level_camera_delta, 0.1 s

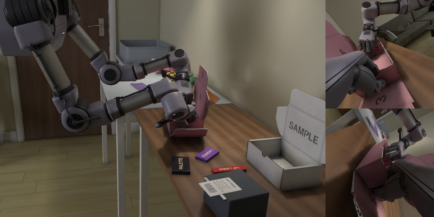R 115 486 1168, 46 85 25, -8 -24 97, 0, tips 15 42 124, 21 54 125, 5 54 125, -12 43 56, -28 40 51. L 73 474 1353, -12 97 -21, -13 19 97, 0, tips 17 -41 122, 21 -53 126, 5 -53 126, -12 -43 56, -26 -32 63. Base. Camera 508, 1 32 95, 100 -3 0

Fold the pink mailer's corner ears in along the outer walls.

R500500499500500501500t505514495i499492497m500492496r500499501l500500500 L499508499500500500500t504475487i499513495m500516490r500500500l500500500 B500500500
